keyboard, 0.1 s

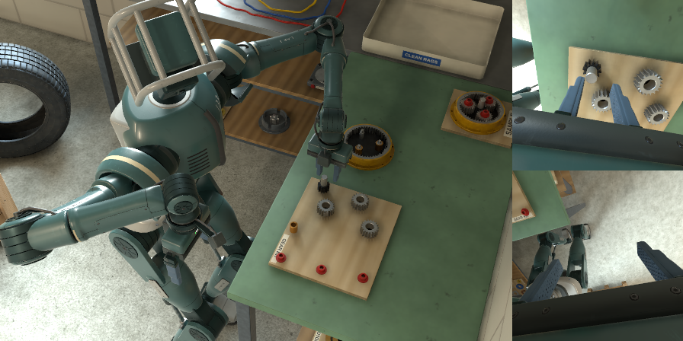R -155 1165 761, 0 100 0, -43 0 -90, 110. L 175 1407 1186, 1 100 1, 88 -1 -48, 38. Base. Camera 1500, -1 76 65, 100 2 0

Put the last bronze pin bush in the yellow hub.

L> a14 s19 q2
